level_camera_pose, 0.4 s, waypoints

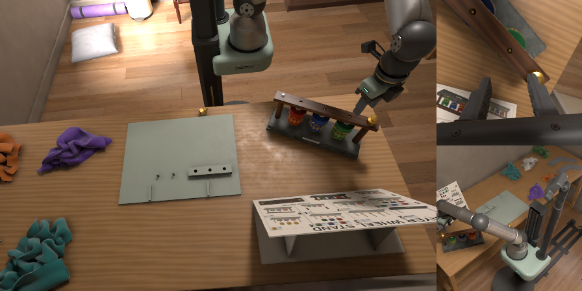R 379 605 430, 1 100 0, 89 -1 46, 43. Base. Camera 833, -6 88 47, 100 6 0
R595651357501600500589499546043 B500500500

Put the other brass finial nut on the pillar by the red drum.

R561659361500600500558500581043
